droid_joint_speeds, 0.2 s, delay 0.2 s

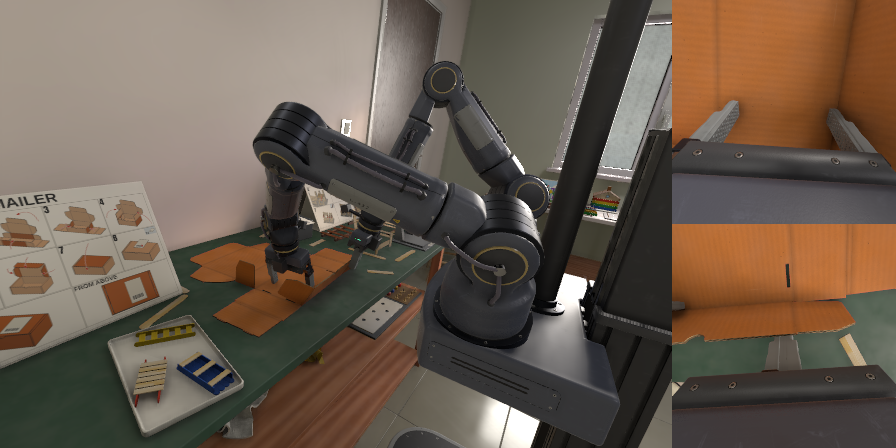R joints -28 49 -13 118 -68 14 80, 430 -80 55, 26 2 -96, 7 -100 0, 0. L joints 15 64 28 86 -47 41 -49, 530 80 17, 2 -28 -96, -100 -7 0, 108. Torso joints 538. Base. Camera 31 728 461, 48 -82 -30, -85 -53 9

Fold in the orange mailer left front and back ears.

[0.12, 0.04, -0.06, -0.02, -0.09, -0.10, -0.04, 1.00, 0.00, 0.01, 0.00, 0.00, 0.00, -0.01, 0.00, 0.02, 0.004, 0.000, 0.000, 0.00]
